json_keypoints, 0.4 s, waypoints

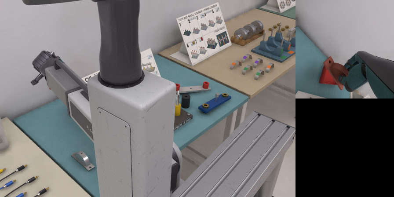R 772 -277 1073, -6 -53 -85, 95 -30 13, 13, tips 17 33 121, 22 61 123, 4 61 124, -12 55 119, -28 57 108. Base. Camera -355 481 1858, 53 -63 -57, -77 -64 0
{"arm": {"points": [778.8, -212.8, 1174.5, 756.5, -271.6, 1070.9, 787.6, -281.5, 1075.1], "thumb": [16.7, 33.1, 121.1], "index": [21.5, 61.4, 122.5], "middle": [3.8, 60.7, 123.8], "ring": [-11.8, 54.8, 118.7], "little": [-27.9, 57.2, 107.5]}, "base": [0.0, 0.0, 0.000]}

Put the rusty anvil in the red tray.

{"arm": {"points": [859.3, -348.5, 1182.4, 826.0, -418.3, 1090.1, 841.9, -429.4, 1095.0], "thumb": [20.6, 81.2, 86.1], "index": [19.3, 29.0, 107.6], "middle": [5.1, 38.4, 111.4], "ring": [-11.2, 50.5, 116.9], "little": [-27.7, 57.9, 107.8]}}
